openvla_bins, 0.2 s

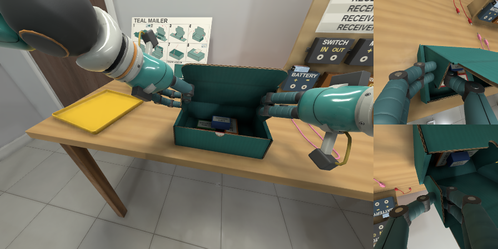R 183 -36 298, -19 -13 97, -97 -15 -20, 0, tips 0 -6 145, 12 8 147, -12 9 146. L -12 -61 333, 50 19 85, 86 0 -51, 2, tips 0 11 146, 12 -7 145, -12 -10 147. Base. Head 12 38. Camera 271, 0 -79 -62

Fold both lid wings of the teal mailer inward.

128 128 128 128 128 128 0 128 128 128 128 128 128 128 128 128 126 127 124 128 128 128 20 128 131 127 128 123 128 128 124 128 128 128 128 128 128
